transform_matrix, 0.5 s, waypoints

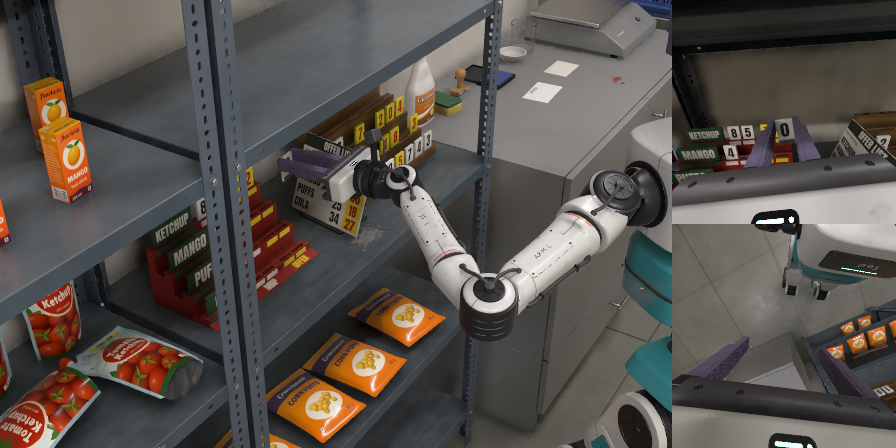R 334 -166 346, 0 0 -100, 0 100 0, 128. L 454 670 208, 84 54 -8, 55 -83 8, 31. Base. Camera -1036 1142 1040, 79 -30 -53, -37 -93 -3
right matrix: -1.000 0.000 -0.001 0.334 0.000 1.000 0.001 -0.166 0.001 0.001 -1.000 0.346; gripper: 0.128
left matrix: 0.027 0.547 0.836 0.454 0.114 -0.833 0.541 0.670 0.993 0.081 -0.085 0.208; gripper: 0.031
base: 0.000 0.000 0.000

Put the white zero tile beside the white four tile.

right matrix: -1.000 0.000 0.000 0.334 0.000 1.000 0.000 -0.166 0.000 0.000 -1.000 0.346
left matrix: 0.009 0.550 0.835 0.419 0.134 -0.828 0.545 0.766 0.991 0.107 -0.081 0.154; gripper: 0.020
